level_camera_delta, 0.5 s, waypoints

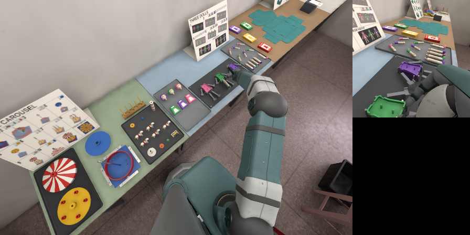R 363 712 642, -36 85 38, 77 5 63, 9, tips 15 30 124, 15 64 125, 6 43 74. Base. Head 53 66. Camera 1601, 0 91 41, 100 0 0

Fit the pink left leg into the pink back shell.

R497500503501500499500t500500500i500500499m500500500 B500500500 E496498
